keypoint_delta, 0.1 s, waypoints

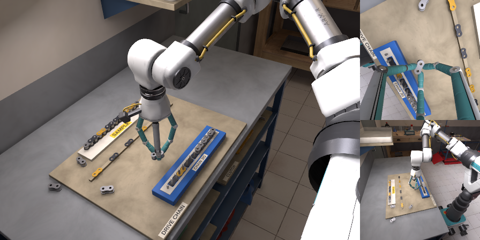R -76 622 587, -1 100 0, -8 0 100, 14, tips 0 -15 199, 11 7 198, -10 8 199. Base. Camera 694, -2 65 76, 100 3 0

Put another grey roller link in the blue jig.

R536499505509499517498499485t500505499i499498500m503493498 B500500500
